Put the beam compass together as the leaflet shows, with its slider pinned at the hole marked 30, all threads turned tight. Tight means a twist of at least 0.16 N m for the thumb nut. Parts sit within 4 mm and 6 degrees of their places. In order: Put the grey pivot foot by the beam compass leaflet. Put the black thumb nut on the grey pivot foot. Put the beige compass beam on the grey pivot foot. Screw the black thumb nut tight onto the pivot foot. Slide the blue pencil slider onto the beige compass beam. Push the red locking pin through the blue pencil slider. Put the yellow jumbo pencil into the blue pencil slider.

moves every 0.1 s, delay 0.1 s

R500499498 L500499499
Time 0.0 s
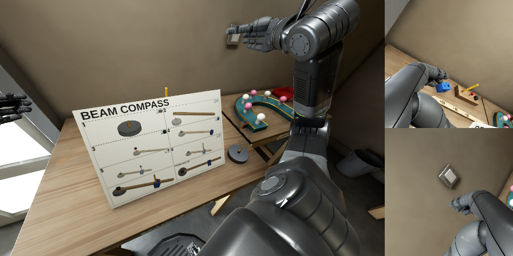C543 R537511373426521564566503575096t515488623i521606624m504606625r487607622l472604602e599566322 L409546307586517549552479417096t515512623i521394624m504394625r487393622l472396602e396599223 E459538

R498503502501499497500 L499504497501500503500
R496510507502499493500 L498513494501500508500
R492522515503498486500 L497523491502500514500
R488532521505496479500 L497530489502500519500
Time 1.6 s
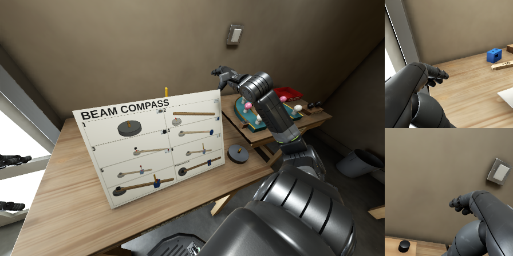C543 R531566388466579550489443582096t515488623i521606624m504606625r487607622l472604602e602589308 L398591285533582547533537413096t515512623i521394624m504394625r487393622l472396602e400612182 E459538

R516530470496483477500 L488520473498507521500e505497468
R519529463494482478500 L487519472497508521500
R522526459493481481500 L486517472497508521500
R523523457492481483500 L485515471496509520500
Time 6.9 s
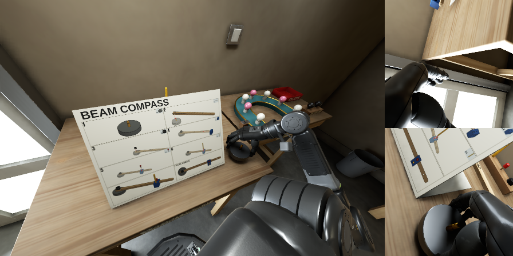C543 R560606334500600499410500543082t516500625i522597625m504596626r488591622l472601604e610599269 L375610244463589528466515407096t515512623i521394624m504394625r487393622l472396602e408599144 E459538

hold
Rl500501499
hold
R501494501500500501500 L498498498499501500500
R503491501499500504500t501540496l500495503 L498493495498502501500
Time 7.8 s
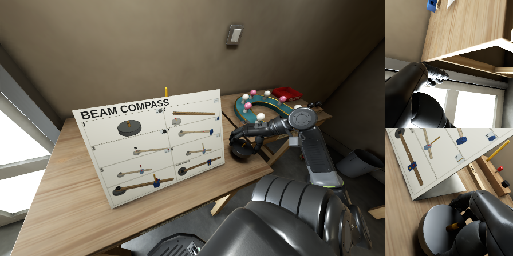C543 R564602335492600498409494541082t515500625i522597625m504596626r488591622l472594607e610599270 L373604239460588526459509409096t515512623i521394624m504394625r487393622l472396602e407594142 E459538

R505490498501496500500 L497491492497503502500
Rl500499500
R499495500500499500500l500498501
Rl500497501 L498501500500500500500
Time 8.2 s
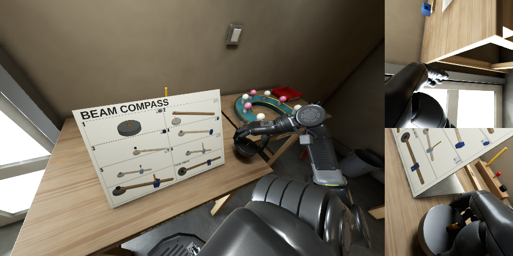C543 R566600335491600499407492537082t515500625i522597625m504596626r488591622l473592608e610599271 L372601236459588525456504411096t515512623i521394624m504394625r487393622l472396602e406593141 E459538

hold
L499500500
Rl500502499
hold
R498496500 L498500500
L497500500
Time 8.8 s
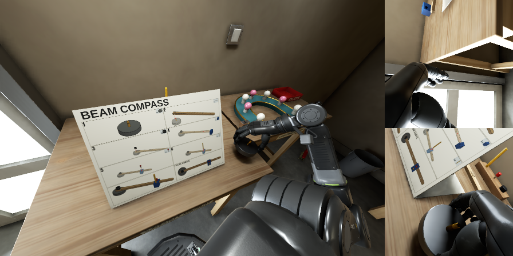C543 R566600335491600499407492537082t515500625i522597625m504596626r488591622l472591608e610599271 L372601236458587525456504411096t515512623i521394624m504394625r487393622l472396602e406593141 E459538

hold
hold
hold
B500498496
B498490483
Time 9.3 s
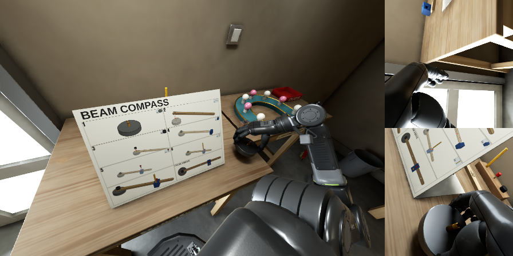C543 R566600335491600499407492537082t515500625i522597625m504596626r488591622l472592608e611599271 L372601236458587525456504411096t515512623i521394624m504394625r487393622l472396602e405593142 E459538

B495480465
B493471449
B492465440
L501499501 B491462434
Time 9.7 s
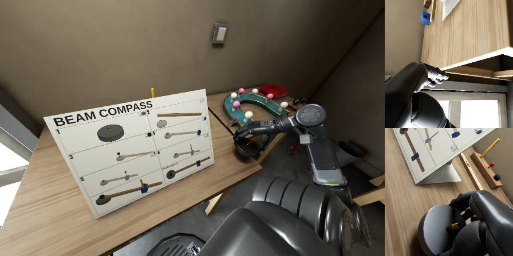C543 R566600335491600499407492537082t515500625i522597625m504596626r488591622l472592608e614599270 L372601236459587525456505411096t515512623i521394624m504394625r487393622l472396602e406593145 E459538

B491464436
R498495498 B492468443
B494474455
B496484473
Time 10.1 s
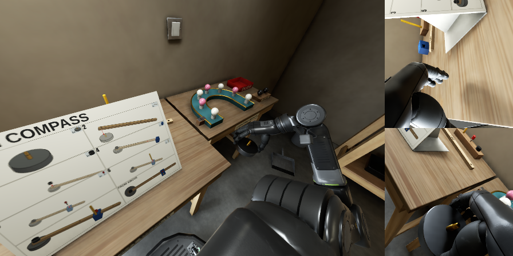C543 R566600334491600498407492537082t515500625i522597625m504596626r488591622l472592608e612599269 L372600236458587525456504411096t515512623i521394624m504394625r487393622l472396602e405593143 E459538

hold
R496495499t503540497i498473500
hold
hold
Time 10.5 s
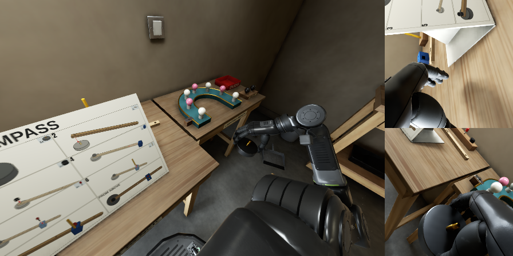C543 R565600334491600499407492537082t515500625i521597625m504596626r488591622l472592608e610599271 L372601236459587525456505410096t515512623i521394624m504394625r487393622l472396602e406593141 E459538

hold
hold
hold
hold
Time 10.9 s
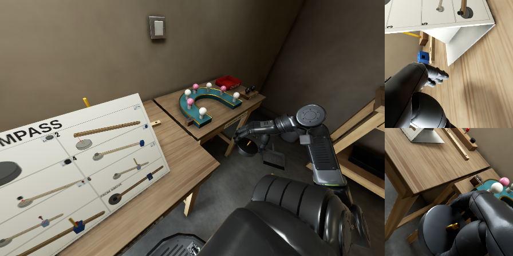C543 R566600335491600498407492537082t516500625i521597625m504596626r488590622l472592608e610599271 L372601236458587525456504411096t515512623i521394624m504394625r487393622l472396602e405593141 E459538

R488496498500496500500
R477498497501491500500
R465499495501486501500
R458500494501483502500
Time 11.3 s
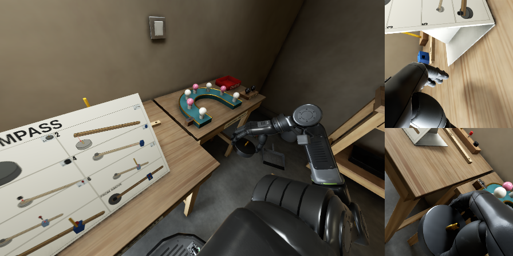C543 R560600334491600498405492529082t516499625i521596625m504596626r488590622l472592608e610598274 L372601236458587525456504411096t515512623i521394624m504394625r487393622l472396602e405593141 E459538

R455499493501481504500
R456499493501481504500
R459498493501482505500t501540496m501486499
R460498493501481506500
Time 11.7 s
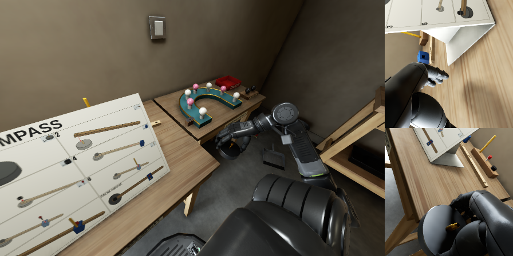C543 R543602331488599497401488503082t516499625i521596625m504596626r488590622l472592608e609597283 L372601236458587525456504411096t515512623i521394624m504394625r487393622l472396602e406593141 E459538

R463498492502481506500
R465497492502481506500
R466496491502482505500
R468496492503482505500
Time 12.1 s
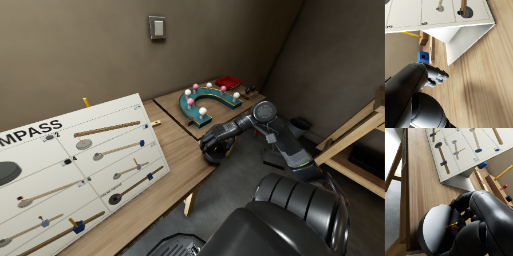C543 R528602328481598495405481477081t516499625i521596625m504596626r488590622l472592608e607594294 L372601236458587525456504411096t515512623i521394624m504394625r487393622l472396602e406593141 E459538

R470495491503481505500
R472494491503481505500
R474493490503481504500
R476493489504482503500
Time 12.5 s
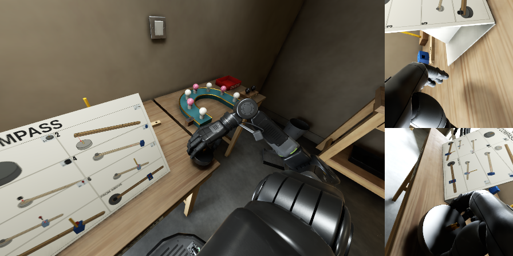C543 R516602324477597493415477452082t516499625i521596625m504596626r488590622l472592608e605587305 L372601236458587525456504411096t515512623i521394624m504394625r487393622l472396602e406593141 E459538

R478493489505481502500e493466531
R481492488505481501500t500540497
R485492490504484500500
R490493491503487499500e489472521
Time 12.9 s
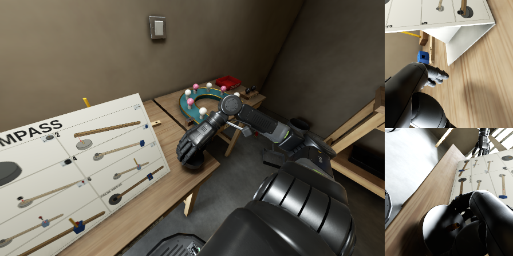C543 R507601320478597494431480430082t516499625i521596625m504596626r488590622l472592608e602572317 L372601236458587525456504410096t515512623i521394624m504394625r487393622l472396602e406593141 E459538

R492493492503488499500e485493517
R492493491503486498500e476517517
R491492489504483497500e467529519
R492493488504482495500e462529520
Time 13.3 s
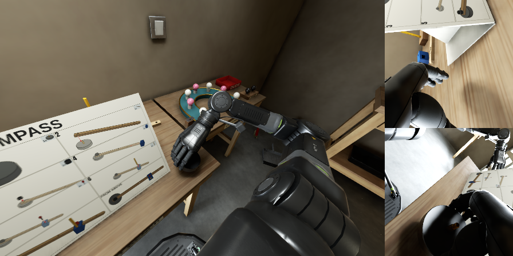C543 R504600316482598494446485417082t515499625i521596625m504596626r488590622l472592608e593576325 L372601236458587525456504411096t515512623i521394624m504394625r487393622l472396602e406593141 E459538

R494493489504482494500e461522519
R496495490504482494500
R498496490504482494500
R500500491504482494500
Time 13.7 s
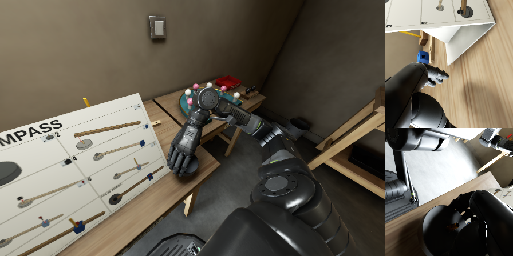C543 R502599312491600497468494405082t515499625i521596625m504596626r488590622l472592608e578584331 L372601236458588525456504411096t515512623i521394624m504394625r487393622l472396602e406593141 E459538

R501503492503483494500e475504510
R501509494501483495500e483499508
R501515496501485496500e491496506
R501519498500491498500e500495502
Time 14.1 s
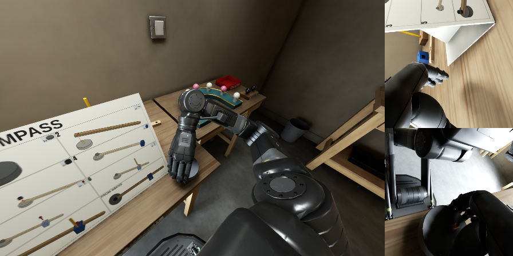C543 R503603309500600499492499400082t514499625i521596625m504596626r488590622l472592608e571584335 L372601236459588525456504411096t515512623i521394624m504394625r487393622l472396602e406593141 E459538

R501520499e507495500
R501516500500500500500e508497499
R501510499e504500499
R500502499e502500499
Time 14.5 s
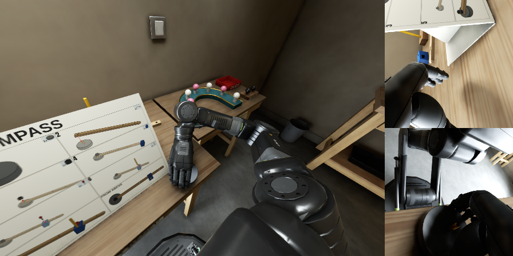C543 R503612309501600499497499400082t514499625i521596625m504596626r488590622l472592608e573583334 L372601236459588525456504411096t515512623i521394624m504394625r487393622l472396602e406593141 E459538

Rm502486499r500494500e501500500
hold
hold
R501497500t502541497r500500501
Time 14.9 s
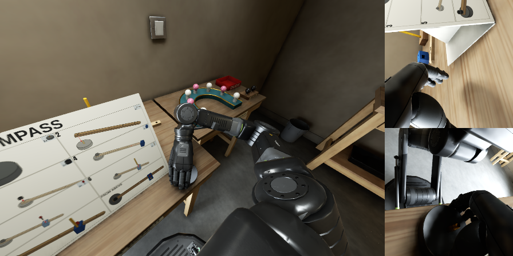C543 R503612309501600499497499400082t514499625i521596625m504595626r487589622l472592608e573583334 L372601236459588525456505411096t515512623i521394624m504394625r487393622l472396602e406593141 E459538

R501499500t501531499i499480501m501490499r500501500
Rt500510501i499493501m500496500r500499500
Rt500499500i500501500m500501500r500499500
Rt500499500i500501500m500501500r500501500l500502500
Rt500499500i500502500m500502500r500502500l500503499
Rt500499500i500502500m500502500r500503500l500503499
Rt500495500i500502501m500506500r500507500l500505498
Rt501493499i500505500m500506500r500511500l500508496
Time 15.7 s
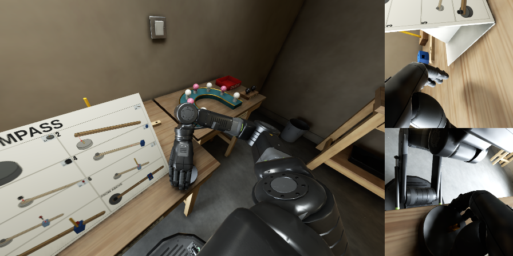C543 R503612309501600499497499400090t514494624i521600625m504599626r487593622l472596607e573583334 L372601236459587525456505411096t515512623i521394624m504394625r487393622l472396602e406593141 E459538

Rt501495499r500510500l500508496
Rr500508500
R500499500t500499500i500502500m500502500r500505500l500504498
R500494500t500498499i500503499m500503499r500504500l500502499
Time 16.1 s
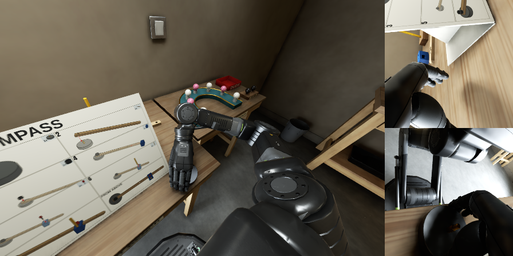C543 R503612309501600499497499400096t515489623i521604625m504604626r487605622l472603603e573583334 L372601236459587525456505411096t515512623i521394624m504394625r487393622l472396602e406593141 E459538

R500488500i500502499
R500481500m500501500
R500477500
R500479500
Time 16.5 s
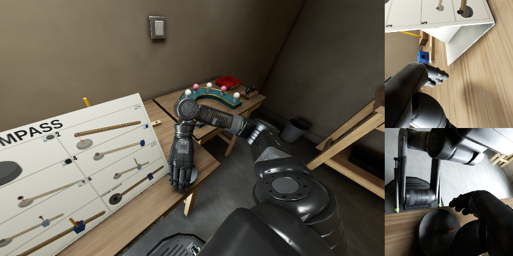C543 R503606309501600499497499400096t515487622i521605624m504606625r487607622l472604602e571581336 L372601236459587525456505411096t515512623i521394624m504394625r487393622l472396602e406593141 E459538

R500485500
R501492500t500500501
hold
hold
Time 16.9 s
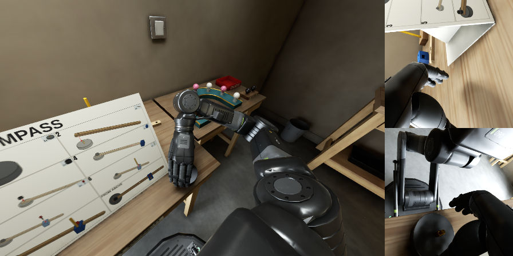C543 R503602309501600499497499400096t515488623i521606624m504606626r487607622l472604602e570580337 L372601236459587525456505411096t515512623i521394624m504394625r487393622l472396602e406593141 E459538

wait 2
R500499500
hold
Rr501498500
Ri501500500m501500500r500478500l500492504
Ri502500500m502500500r501451487l503464506
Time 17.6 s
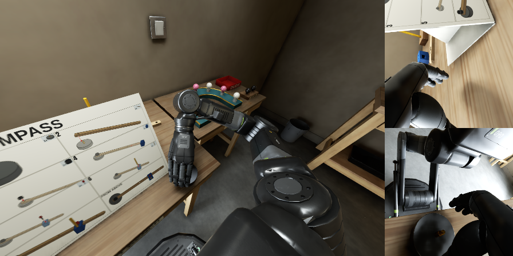C543 R503602309501600499497499400096t515488623i521606624m504606626r487601623l472603603e570580337 L372601236459587525456505411096t515512623i521394624m504394625r487393622l472396602e406593141 E459538

Rm502500500r502438458l507439486
Rm502500500r503458449l506446460
Rr502482462l505472455
Rr501498485l501496473
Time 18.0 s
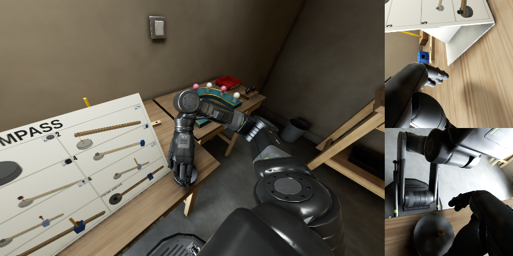C543 R503602309501600499497499400096t515488623i523606624m506606626r490540573l479538572e570580337 L372601236459587525456505411096t515512623i521394624m504394625r487393622l472396602e406593141 E459538

Rl500500491
Rr500500498
R500496502501502500500t500509502i501491502m500495500r500500496l500500496
R500487506501507501500t500515502i501485502m500489500
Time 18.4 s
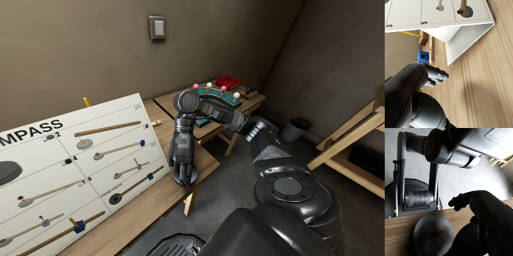C543 R503601309501600500496500400096t515489623i523604624m506605626r490540569l479539562e570580337 L372601236459587525456505411096t515512623i521394624m504394625r487393622l472396602e406593141 E459538

R499479517503513503500t500515501i500485501m500489500
R497475533506520505500t500511500i500489500m500489500
R493478545508525506500t500509500i500491500m500488500
R489482552508527507500t500510500i500490500m500488500
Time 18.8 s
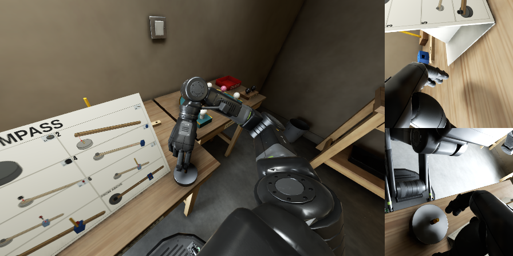C543 R501592321496600507471506405068t515506625i524587626m506591626r490540567l479539560e575574336 L372601236459587525456505411096t515512623i521394624m504394625r487393622l472396602e406593141 E459538

R484488553506526507500t500505500i500496500m500489500
R479491554505526508500t500502500i500496500m500495500e501494501
R474493553504526508500t500502500m500496500
R471494551503526507500
